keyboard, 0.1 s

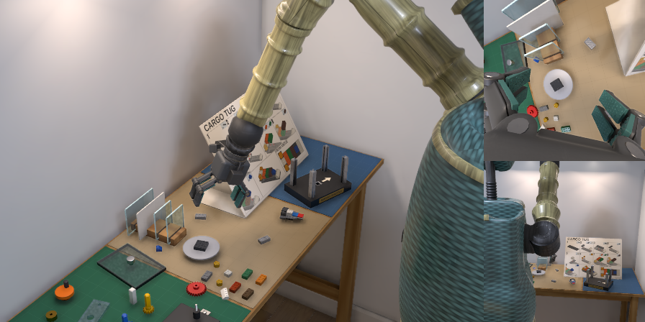R -73 980 1418, -35 94 1, 86 32 40, 112. Base. Camera 1116, 0 52 86, 100 0 0

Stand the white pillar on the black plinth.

> a20 f3 s24 i3 q4
